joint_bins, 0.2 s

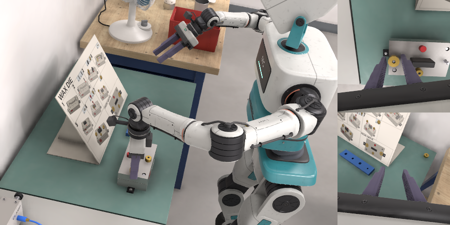R joints -11 69 12 131 -119 55 18, 486 -314 176, 72 26 -64, 34 -94 0, 48. L joints 97 39 -110 84 -83 75 46, 527 239 75, 0 0 -100, 5 -100 0, 39. Torso joints 383. Base. Camera 513 1241 1150, -5 -77 -63, -99 -3 13

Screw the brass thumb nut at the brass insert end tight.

129 129 128 128 129 129 129 95 129 128 128 128 129 129 208 78 126 128 128 128
